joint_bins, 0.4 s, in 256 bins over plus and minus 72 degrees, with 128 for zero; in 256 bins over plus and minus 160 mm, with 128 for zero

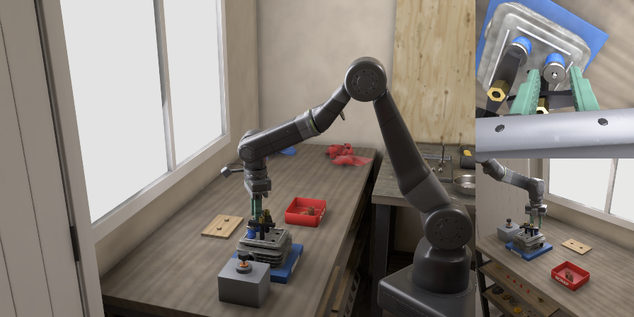R joints -42 37 78 0 64 -26, 494 303 147, 0 0 -100, 93 -38 0, 33. Torso joints 438. Base. Camera -633 1105 785, 79 -52 -31, -56 -83 -4

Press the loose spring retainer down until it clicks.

128 129 129 128 126 128 76 128 128 128 128
